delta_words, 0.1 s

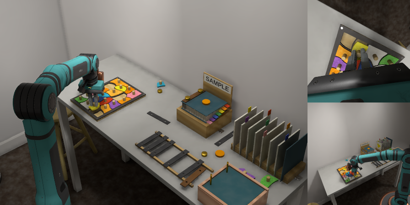R -330 1162 1634, 0 100 0, -99 0 16, 12. Base. Camera 1212, -2 58 81, 100 4 0

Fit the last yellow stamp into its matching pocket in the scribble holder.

R left 1 down 7 near 1 tipaway 0 close 12 B500500500
